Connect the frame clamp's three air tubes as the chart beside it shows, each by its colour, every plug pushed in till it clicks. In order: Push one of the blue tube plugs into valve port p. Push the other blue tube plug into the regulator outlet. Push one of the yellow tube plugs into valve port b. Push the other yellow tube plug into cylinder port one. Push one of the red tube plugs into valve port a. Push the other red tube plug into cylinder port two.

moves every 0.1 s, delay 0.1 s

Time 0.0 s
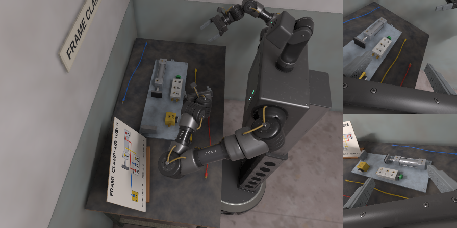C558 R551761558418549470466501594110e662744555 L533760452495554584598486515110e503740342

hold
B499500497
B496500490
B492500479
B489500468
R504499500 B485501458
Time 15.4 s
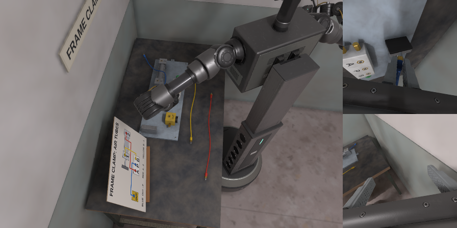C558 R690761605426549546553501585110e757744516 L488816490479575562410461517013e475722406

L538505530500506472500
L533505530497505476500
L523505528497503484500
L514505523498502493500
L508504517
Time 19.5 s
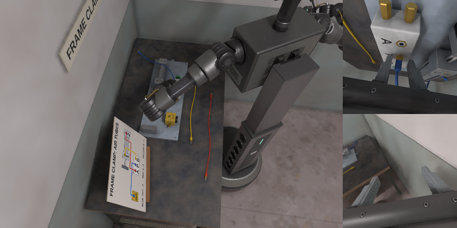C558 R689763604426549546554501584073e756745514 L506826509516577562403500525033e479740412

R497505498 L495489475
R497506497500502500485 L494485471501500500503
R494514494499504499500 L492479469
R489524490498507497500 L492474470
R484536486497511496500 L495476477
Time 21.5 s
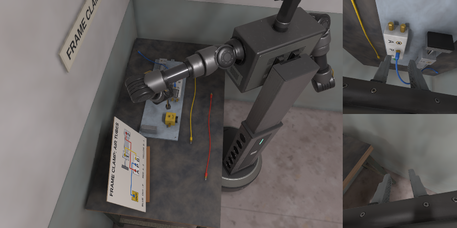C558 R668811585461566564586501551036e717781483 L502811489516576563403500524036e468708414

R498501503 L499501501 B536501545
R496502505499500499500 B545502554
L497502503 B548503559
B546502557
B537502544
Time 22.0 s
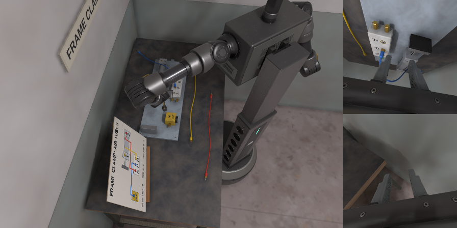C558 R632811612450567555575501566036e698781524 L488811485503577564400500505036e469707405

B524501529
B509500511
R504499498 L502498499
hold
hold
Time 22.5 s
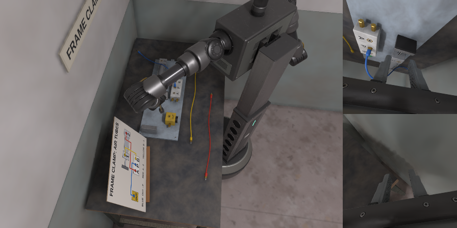C558 R618811619446567552570501571036e693781533 L483811483499576565400500499036e470707402

R499500501
hold
hold
hold
hold
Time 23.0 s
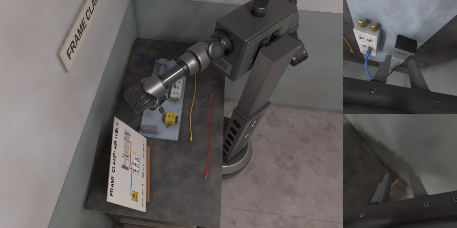C558 R618811619446567552570501571036e693781533 L482811483499576565400500499036e470707402

hold
L499500503
L495498515500503503500
L490496530500506508500
L485496544500513517500
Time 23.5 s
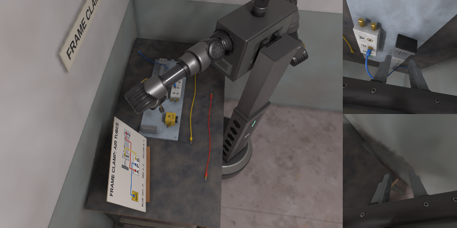C558 R618811618446567552570501571036e693781533 L481811487498576565400497501036e472712401

L482497552500521525500
L481499555499524529500
L480501555498524530500
L481503555497524530500
L481504555495524531500
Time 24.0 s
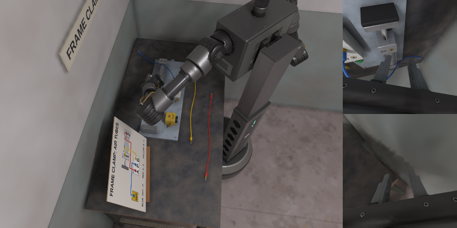C558 R618810618446567552570501571036e693781533 L473810511489574566416457533036e477737405

L481504554494523531500
L481505555494523531500
L482507554493522530500
L482508553491522530500
L481509553490522530500
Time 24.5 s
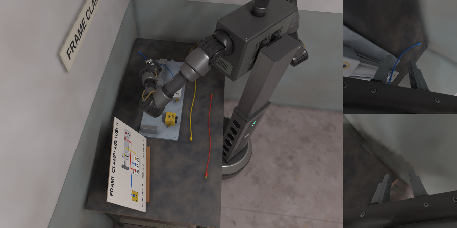C558 R618811618446567552570501571036e693781533 L462814544475571566478430568036e477762435

L481511553489521531500
L481512552488520530500
L481513552487520530500
L481514552486521530500
L482516550485520529500
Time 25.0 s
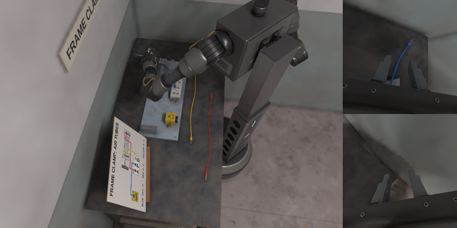C558 R618811618446567552570501571036e693781533 L453819570463568563537448577036e476766459

L482516549484519528500
L483516546485517525500
L485514538489512518500
L488513528493507512500
L493511517496503506500
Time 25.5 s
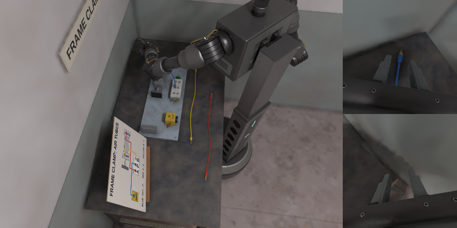C558 R618811619446567552570501571036e693781533 L443827597452565559576496565036e480760495

L496508509
L498505503
L499502500
hold
hold
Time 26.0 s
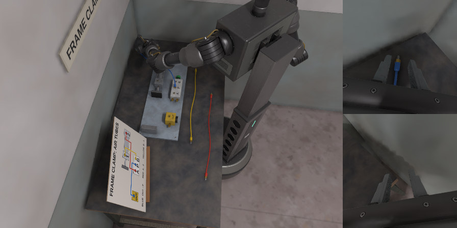C558 R618811619446567552570501571036e693781533 L442830601451565559577501564036e482760500

L499506501
L497511503500500500495
L496517505
L495520505500500500494
L497519504
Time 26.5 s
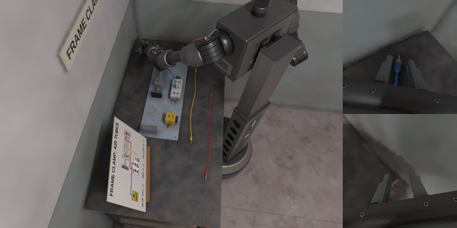C558 R618811619446567552570501571036e693781533 L440836603451565559577500564030e488760508

L498514502
L499508500
L500505499
hold
hold
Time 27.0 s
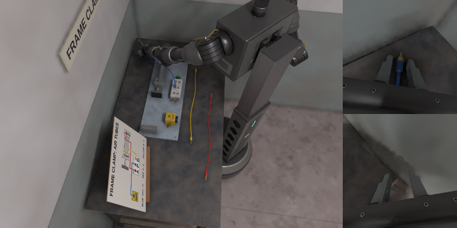C558 R618811619446567552570501571036e693781533 L440841603451565559577500564030e494760514

hold
L500500500500500500470
hold
L500500500
hold
hold
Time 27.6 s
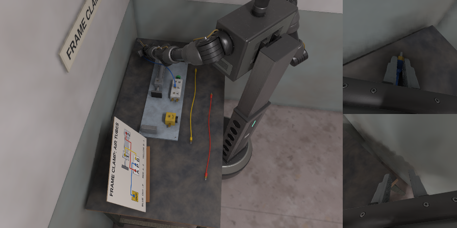C558 R618811619446567552570501571036e693781533 L440841603451565559577500564012e495760514

hold
L500496500
L500489500
L499480500
L499471500
L500466500
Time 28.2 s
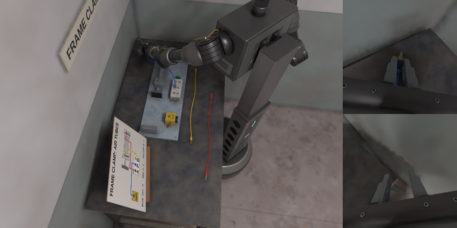C558 R618811619446567552570501571036e693781533 L440837603451565558577501564012e489760509

L500464500
L500469500
L500475500
L500485500
L500494500
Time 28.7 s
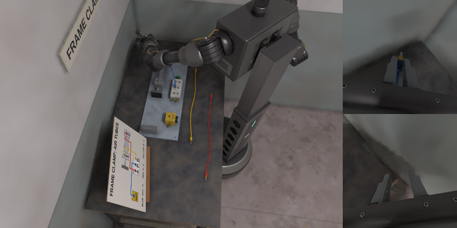C558 R618811619446567552570501571036e693781533 L440819603451565559577500564012e478755499

L499499500
hold
hold
hold
hold
B495500508
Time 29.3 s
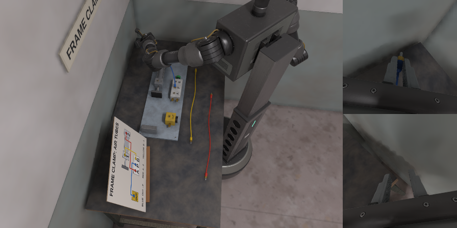C558 R618811619446567552570501571036e693781533 L440819603451565559577500564012e478755499

B485500525
R500499498 L500498497 B475499542
L501496495501500500500 B469499550
R501497496 B471499546
B479499534
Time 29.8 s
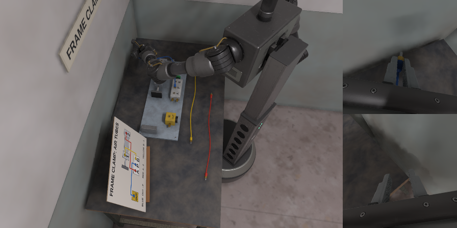C558 R608810609439566544559501581036e694781536 L433818567443564551567500575012e486755471

B490500517
R499503505 L499504507
hold
hold
R501499498
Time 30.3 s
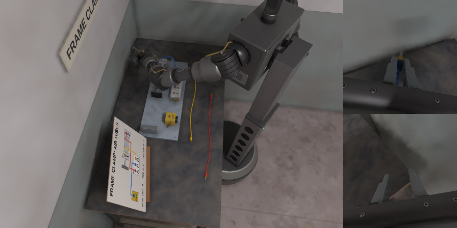C558 R606811608438567541557501582036e695780537 L433819562442565549564500576012e488755466

hold
hold
hold
hold
hold
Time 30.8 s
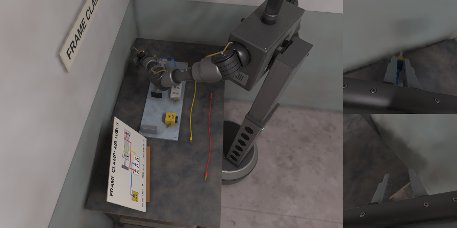C558 R606811608438567541557501582036e694780537 L433819562442565549564500576012e488755466

hold
L497496489
L493493477501499499500
L492491462507493493500
L495489453513488488500
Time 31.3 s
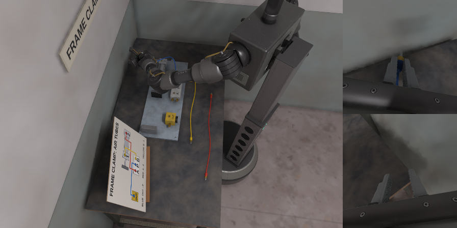C558 R606811608438567541557501582036e694780537 L431816553442565549561495579012e485755456

L499490448516484484500
L502490450517482482500
L505492452517481481500
L508493454517481481500
L510494455517481481500
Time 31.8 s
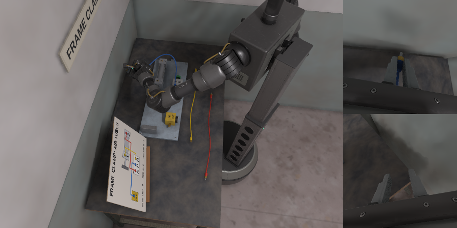C558 R606811608438567541556501583036e694780537 L432812529446567551530459586012e486758433

L511495455517480481500
L513496456516480481500
L515496457516480480500
L517497459516480480500
L519498461515480481500
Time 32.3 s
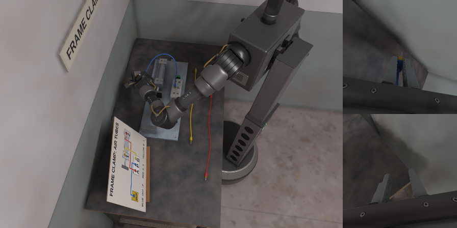C558 R606811608438567541556501583036e694780537 L438809505451569553480432571012e492758409

L522499461515480480500
L524500461515479480500
L525501463514479480500
L527501464513479480500
L529502466513479480500
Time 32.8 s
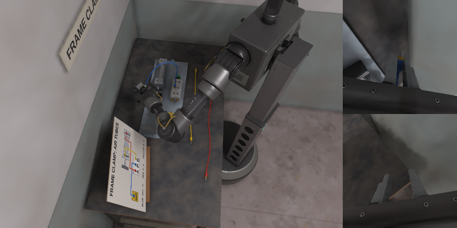C558 R606811608438567541556501583036e694780537 L451809485456572554435433536012e501753388

L531503466513479480500
L532503467513479481500
L534504468512478480500
L536505470511478480500
L538505471511478480500
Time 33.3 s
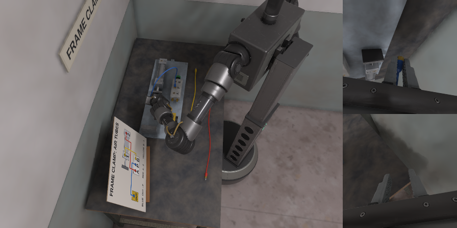C558 R606811608438567541556501583036e694780537 L468810467462574555409460491012e510742371

L540506473511479481500
L540507475511480482500
L538507478509482484500
L535507483506486488500
L530507489503492493500
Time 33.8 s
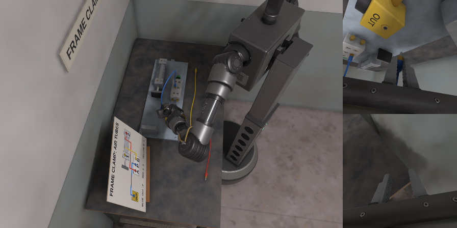C558 R606811608438567542557501582036e694780537 L490814453466576555413497451012e527734358

L524506494501497497500
L517505497501499499500
L512504498
L506502499500500500500
hold
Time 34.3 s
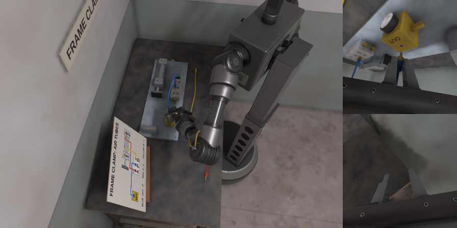C558 R606811608438567542557501582036e694780537 L498816451467576555414500449012e535736356

hold
L500502500
L501505500
L501507500
L500508500
L500509500
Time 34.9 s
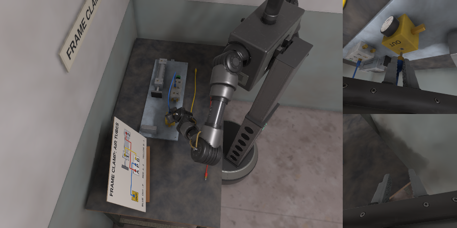C558 R606811608438567542557501582036e694781537 L499818451467576555414500449012e537738356

L501510500
L501510499
L502511498
L502511497
L502512497
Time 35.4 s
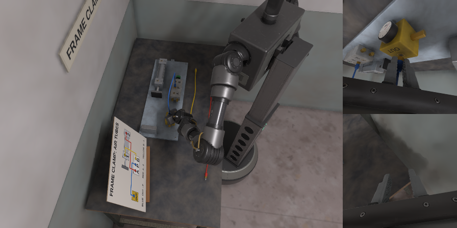C558 R606811608438567541557501582036e694780537 L499822452466575556414500449012e539741357

L502513496
L503512496
L503511497
L502511497
L502512498
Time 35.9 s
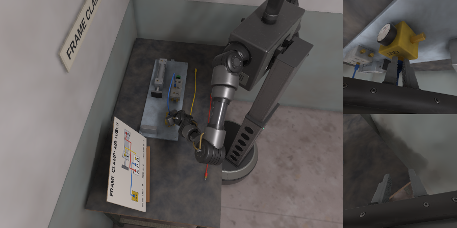C558 R606811608438567541557501582036e694780537 L498823451465574557414499449011e541742357

L502511499
L501506499
L501501499
L501499499
L501497500
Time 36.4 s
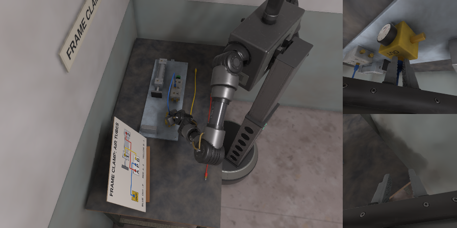C558 R606811608438567541557501582036e694781537 L498823451466576556414500448012e540742357

hold
L501498499
hold
hold
L501498499500500500508
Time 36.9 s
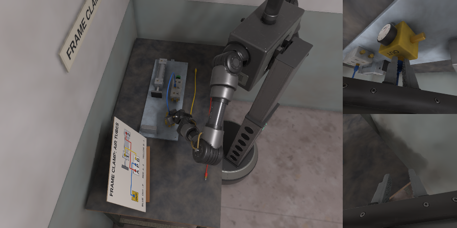C558 R606811608438567541557501582036e694780537 L498823451467576555414500449012e539742357

L501499499
L501499499500500500517
L501499498
L504497493500500500508
L510494483
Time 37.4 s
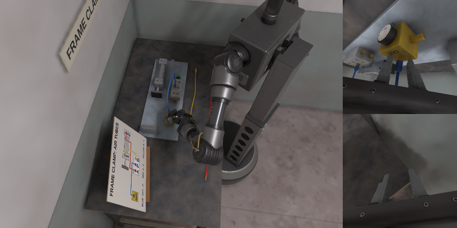C558 R606811608438567542556501583036e694780537 L499823451467576555414500449029e539741357

L515488476
L516483475e519471484
L515479476e556490488
L511474475500501502500e589511499
L504472474498502504500e587522510
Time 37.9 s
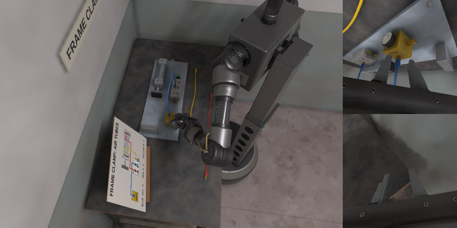C558 R606811608438567542557501582036e694781537 L505816440467576556414500449034e551731351

L479482479492506513500e554537521
L451495487486510523500e524555531
L436503491481512528500e502556533
L435504492478512528500e489545528
L438503491474512527500
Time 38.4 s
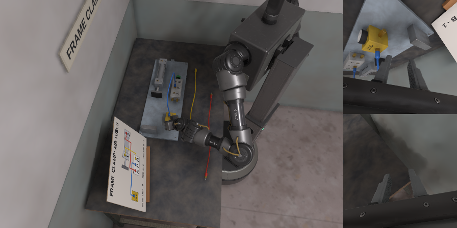C558 R606811608438567541557501582036e694781537 L487809430449573546414461467034e574756364

L441502491472511525500
L447503492474509519500e476525520
L455504494479506514500e476516514
L471503496487503508500e484509508
hold
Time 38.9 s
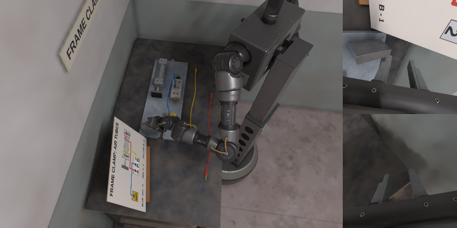C558 R606811608438567541557501582036e694780537 L462810426431567527431428503034e564766372

L499499500499500501500
hold
hold
hold
hold
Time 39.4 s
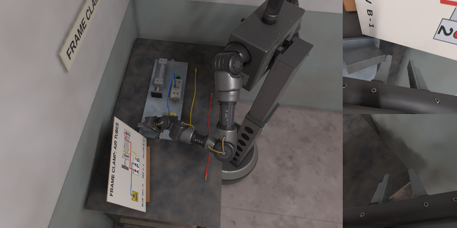C558 R606811608438567541557501582036e694780537 L459810425429566525433426507034e563767373

hold
L500500500
hold
hold
hold
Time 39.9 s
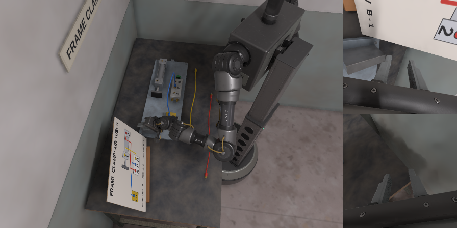C558 R606811608438567542557501582036e694780537 L459811425429566525433426507034e563767373

L499500500 B496500502
B486500507
B472500516
B459499525
L505498496 B450498531
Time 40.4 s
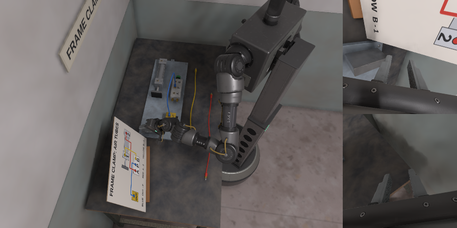C558 R608811603437567540554501584036e701780533 L466811417429567523432426505034e575767364

R502498498 B444498532
B442498531
B446498528
R499501501 L499500501 B454499525
B465499518
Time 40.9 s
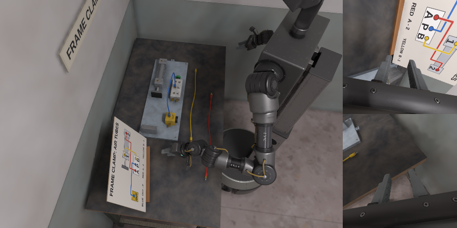C558 R618810582433566532544501590036e717781524 L499810380427566515433426497034e612767342

R499501501 L497501502 B478499512
R498501502
hold
hold
hold
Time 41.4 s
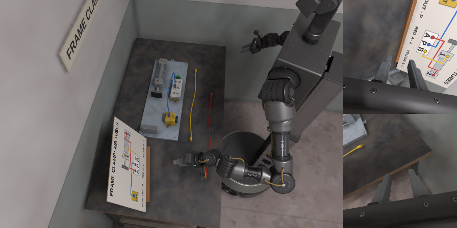C558 R621811577432567530541501591036e720780523 L507811372426566512433426495034e619767338

hold
hold
hold
hold
hold
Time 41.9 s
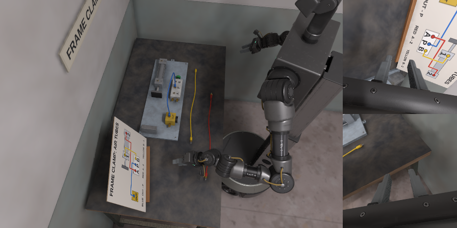C558 R621810577432567530542501591036e720780522 L507811372426566513433426495034e618767338

hold
hold
Re509493509
Re520484523
Re526477532
